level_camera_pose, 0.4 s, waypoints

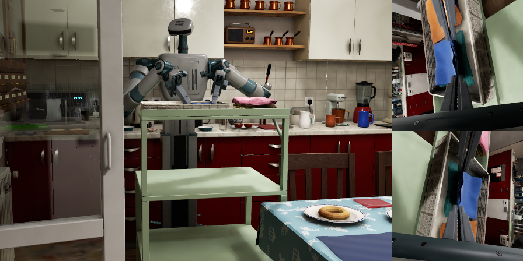R -33 119 2030, 49 65 -58, 14 -72 -68, 3. L 83 120 2054, -17 66 -73, -13 72 69, 3. Base. Camera 1301, 0 12 99, 100 -1 0
R492530758549565442514428432003 L521530763483566427487572569003 B500500500

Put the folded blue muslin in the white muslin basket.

R492529757549565442514428432015 L521529763483567427487571569015
